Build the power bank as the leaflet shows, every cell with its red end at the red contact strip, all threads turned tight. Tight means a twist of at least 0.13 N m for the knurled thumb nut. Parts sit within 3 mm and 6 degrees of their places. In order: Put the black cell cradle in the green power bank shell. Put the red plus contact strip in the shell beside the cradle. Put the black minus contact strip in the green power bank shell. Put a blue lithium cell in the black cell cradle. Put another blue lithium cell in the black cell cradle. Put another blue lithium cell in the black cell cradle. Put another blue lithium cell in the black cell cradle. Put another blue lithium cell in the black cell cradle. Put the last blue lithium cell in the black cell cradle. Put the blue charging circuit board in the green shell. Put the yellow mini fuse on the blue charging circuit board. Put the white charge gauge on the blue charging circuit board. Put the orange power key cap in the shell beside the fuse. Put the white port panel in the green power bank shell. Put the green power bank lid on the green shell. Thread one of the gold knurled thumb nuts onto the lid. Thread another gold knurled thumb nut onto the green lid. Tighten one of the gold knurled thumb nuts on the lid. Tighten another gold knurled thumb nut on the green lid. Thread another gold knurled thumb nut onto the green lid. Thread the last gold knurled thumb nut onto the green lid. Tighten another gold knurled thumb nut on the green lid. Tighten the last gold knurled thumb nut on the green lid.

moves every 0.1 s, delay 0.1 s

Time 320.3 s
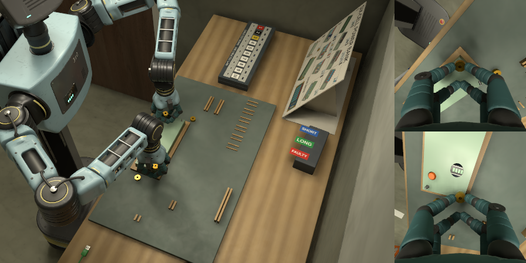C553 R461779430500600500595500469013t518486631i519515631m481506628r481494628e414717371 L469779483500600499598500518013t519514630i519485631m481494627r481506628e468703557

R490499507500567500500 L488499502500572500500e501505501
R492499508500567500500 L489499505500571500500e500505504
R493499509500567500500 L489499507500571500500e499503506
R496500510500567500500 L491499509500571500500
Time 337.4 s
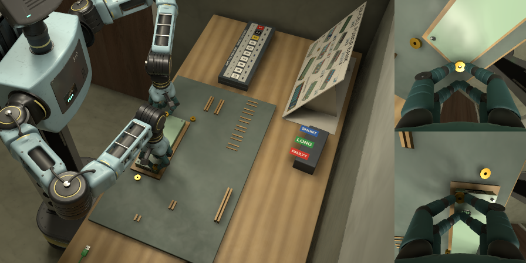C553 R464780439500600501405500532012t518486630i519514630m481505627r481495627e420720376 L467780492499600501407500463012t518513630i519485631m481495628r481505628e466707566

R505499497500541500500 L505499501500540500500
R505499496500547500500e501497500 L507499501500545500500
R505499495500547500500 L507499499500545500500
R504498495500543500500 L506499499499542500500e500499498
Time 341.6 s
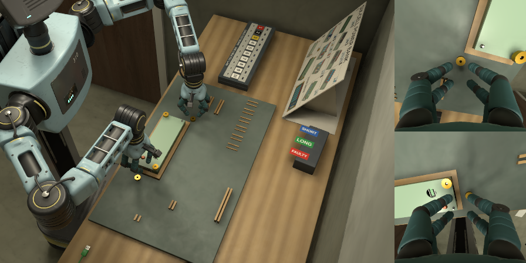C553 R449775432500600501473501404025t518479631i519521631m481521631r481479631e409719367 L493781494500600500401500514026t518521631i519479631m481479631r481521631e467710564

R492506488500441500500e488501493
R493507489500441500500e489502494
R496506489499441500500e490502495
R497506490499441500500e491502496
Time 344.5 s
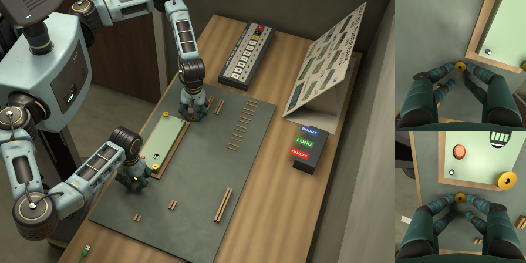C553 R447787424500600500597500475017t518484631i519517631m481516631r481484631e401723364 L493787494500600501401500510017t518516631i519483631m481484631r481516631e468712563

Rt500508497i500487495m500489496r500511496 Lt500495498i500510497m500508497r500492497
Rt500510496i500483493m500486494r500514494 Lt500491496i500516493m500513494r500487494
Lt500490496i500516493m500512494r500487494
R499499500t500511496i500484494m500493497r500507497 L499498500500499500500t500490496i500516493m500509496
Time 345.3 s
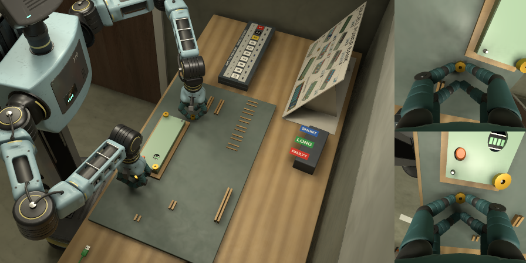C553 R447783425500600500599500483013t518486630i519515631m481506627r481494627e402721364 L492782494500600501400500504013t518515630i519485630m481493627r481506627e467710564

R508471512500463500500 L492472498500464500500
R510479515500454500500 L490484496500454500500e499489497
R512489517500450501500 L489494494500448500500e500490495
R512496518500450500500 L489498492500445500500
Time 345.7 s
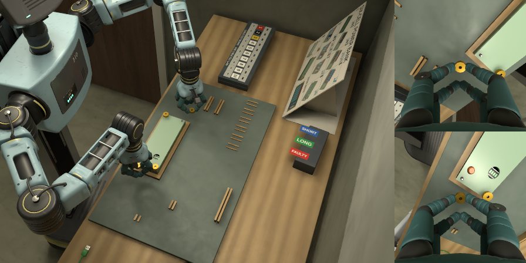C553 R451775430500600500594500534013t518486630i519516631m481506627r481494627e407718367 L489775492500600501411501454013t518515630i519485630m481493627r481506627e467706564

R509500517500456500500 L489499491500444500500
R506501514500464500500e514497509 L490500490500443500500
R503503510500476500500i500483493 L492500489500443500500
R501504506500487500500 L494499489499443500500
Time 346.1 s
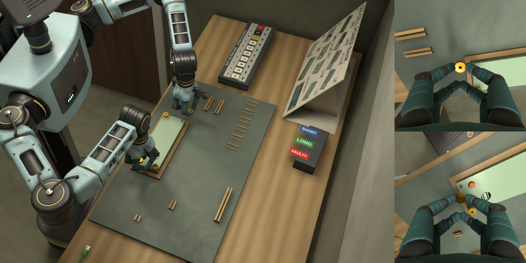C553 R454775435500600500568500573013t518486630i519516631m481506627r481494627e413718370 L486775489500600501462501407013t518515630i519485630m481493627r481506627e467704561

R500503503 L495499488499444500500e502494489
R499501501500498499500 L496499488500444500500
L498500489500443499500
L500500489500443499500
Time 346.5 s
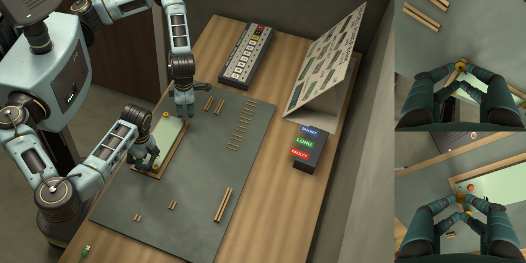C553 R454776435500600500564500577013t518486630i519515631m481506627r481494627e414718371 L485775484500600500540500408013t518515630i519485630m481493627r481506627e468702557

L501499490500443499500
L502499491500443500500e501494487
L503500492500443500500e500493488
L505500493500443500500
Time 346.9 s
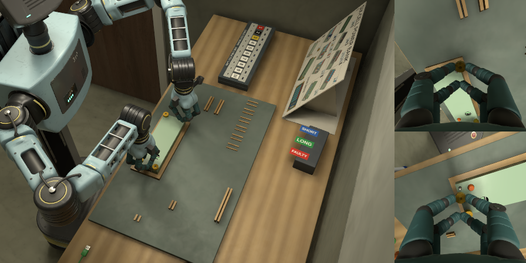C553 R454776435500600500564500577013t518486630i519515631m481506627r481494627e414718371 L486775481500600500586500449013t518515630i519485630m481493627r481506627e468700553

L505500495500443499500
L506500497500443499500
L505501498500443499500
L505501499500444500500
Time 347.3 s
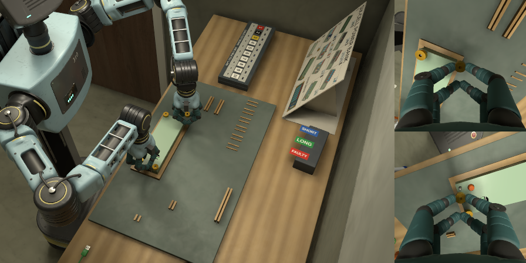C553 R454776435500600500564500577013t518486630i519515631m481506627r481494627e414718371 L488775479500600500598500517013t518515630i519485630m481493627r481506627e468698550

L504501501500444500500e499494494
L504500503500443499500e498492496
L503501504500444499500e497491498
L502500505500446499500
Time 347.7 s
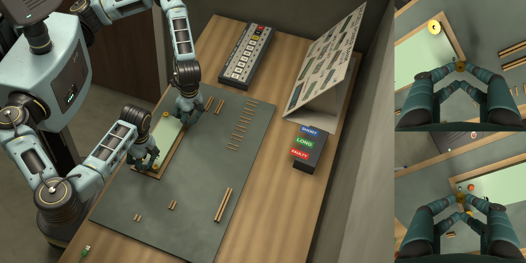C553 R454776435500600500564500577013t518486630i519515631m481506627r481494627e414718371 L490776480500600501564499577013t518515630i519485630m481493627r481506627e467696548

L500501505499453500500
L500500504499461500500
L499500503500474500500
L499500502500485500500
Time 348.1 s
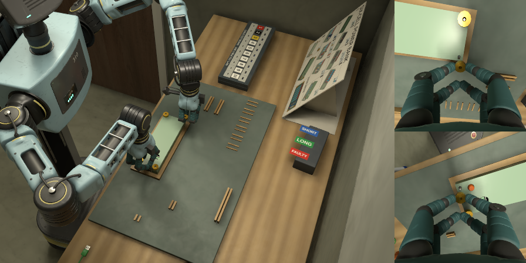C553 R454776435500600500564500577013t518486630i519515631m481506627r481494627e414718371 L490776481500600500518500598013t518515630i519485630m481493627r481506627e467694549

hold
Rt501509497 L499500501500498500500
hold
hold
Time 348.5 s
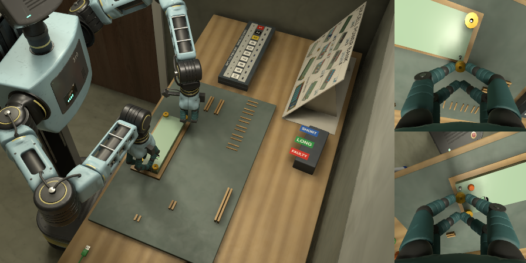C553 R454776435500600500564500577013t519486631i519515631m481506627r481494627e414718371 L490776481500600500513500599013t518515630i519485630m481493627r481506627e467694549

hold
R496499503 L495499500
R493500505 L492499501
R492500506 L491500501
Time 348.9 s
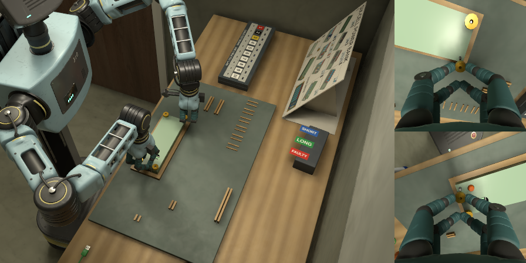C553 R453776436500600500564500577013t519485631i519515631m481506627r481494627e414718371 L489776481500600500513500599013t518515630i519485630m481493627r481506627e466693549

R494501505 L492501501
R496502503500500501500 L495502501
R498503501 L497503500
R499505500 L499505500500499500500
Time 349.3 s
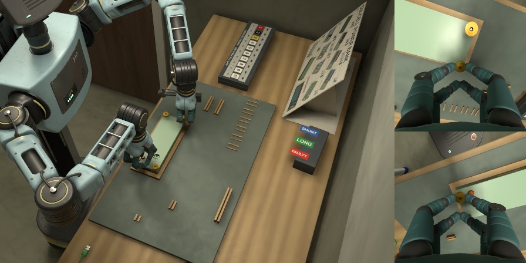C553 R452777437500600500564500577013t519485631i519515631m481506627r481494627e414718371 L487777481500600500513500599013t518515630i519485630m481493627r481506627e466693549

R499505500 L499506500
R499505500 L499505501
R499504501 L499504501
R499503501500501500500 L499503500500501500500
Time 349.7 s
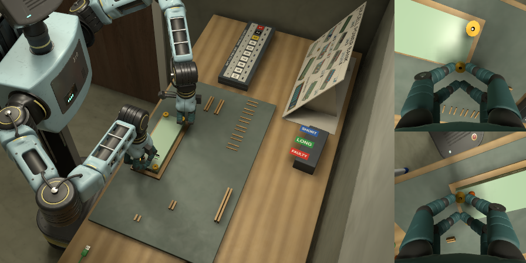C553 R452779437500600500564500577013t519485631i519515631m481506627r481494627e414719371 L487779481500600500512500599013t518515630i519485630m481493627r481506627e467694549

R499501500500504500500 L499501500500504500500
R497500499500513499500 L498500498500514500500
R496500498500525499500 L498500496500526500500
R493500497500542500500 L496500494500542500500
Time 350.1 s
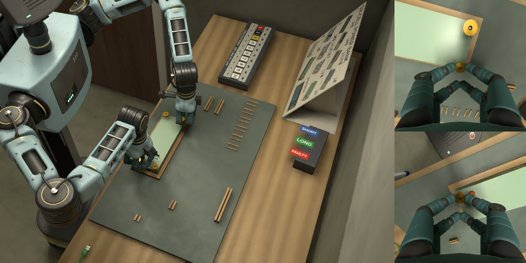C553 R451779437500600500575500566013t519485631i519515631m481506627r481494627e414719370 L487779481500600500527500596013t518515630i519485630m481493627r481506627e467695548

R491499497500556500500 L495500493500556500500
R489499498500565500500 L493500493500564500500
R488499499500568500500 L491500494500567500500e503508498
R489499502500569500500 L490500495500568500500e502506499
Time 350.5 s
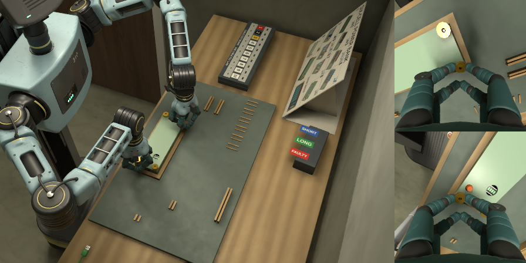C553 R448779436500600500600500498013t519485631i519515631m481506627r481494627e411720369 L485779478500600500585500553013t519515630i519486630m481493627r481506627e468698548

R489499504500568500500e499499499 L489500497500569500500e502506500
R490499506500568500500i501483493e502499501 L488500500500569501500e502507503
R492499508500568500500e504499502 L489500502500568501500e502508505
R494499510500569500500e506501504 L489500504500568501500e501507507
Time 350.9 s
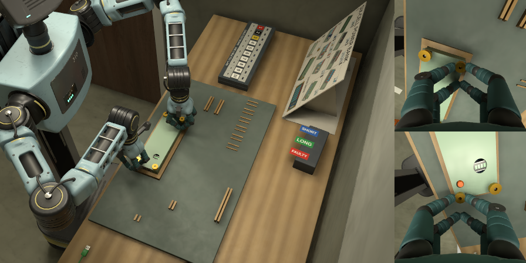C553 R445779437500600500565500424013t519485631i519515631m481506627r481494627e411720369 L482779477500600501596500470013t519515630i519486630m481493627r481506627e469700549

R495499511500569500500i501483493e508502505 L490500506499568500500e500505509
R497499512500568500500t500510496i501484493e509501506 L492500508499568500500
R500500512500568500500i501483493 L493500509500568500500
R502500511500568500500i501483493 L495500510500568500500
